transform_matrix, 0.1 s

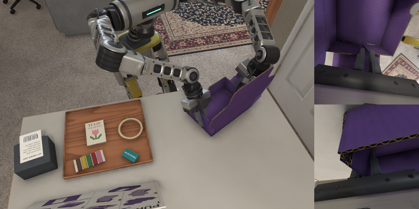R 559 -86 33, 55 1 -84, 0 100 1, 17. L 538 135 75, -23 -5 -97, -97 0 23, 12. Base. Camera 858 -524 822, -49 35 -80, 59 80 -2
right matrix: -0.836 -0.004 0.549 0.559 -0.001 1.000 0.007 -0.086 -0.549 0.006 -0.836 0.033; gripper: 0.017
left matrix: 0.015 -0.973 -0.232 0.538 -0.999 -0.002 -0.054 0.135 0.052 0.233 -0.971 0.075; gripper: 0.012
base: 0.000 0.000 0.000

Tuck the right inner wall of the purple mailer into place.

right matrix: -0.840 -0.004 0.542 0.560 -0.002 1.000 0.005 -0.091 -0.542 0.003 -0.840 0.032; gripper: 0.008
left matrix: 0.014 -0.972 -0.235 0.538 -0.999 -0.002 -0.053 0.135 0.051 0.235 -0.971 0.071
